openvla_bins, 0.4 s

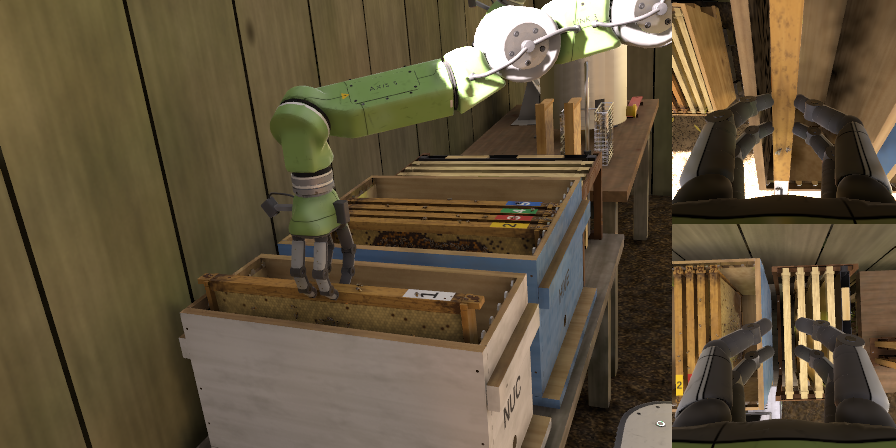R 331 -364 1584, -32 79 53, 46 -36 81, 25, tips 18 -21 147, 18 21 147, -18 21 147, -18 -21 147. L -12 92 1034, 13 93 33, 46 -35 82, 20, tips 18 17 146, 18 -19 146, -18 -19 146, -18 17 146. Base. Camera 1276, -13 -93 -33

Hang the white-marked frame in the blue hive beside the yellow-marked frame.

128 128 128 128 128 128 51 128 128 128 128 128 128 128 128 128 128 128 128 127 129 128 128 128 128 10 128 128 128 128 128 128 128 128 128 128 128 128 128 128 128
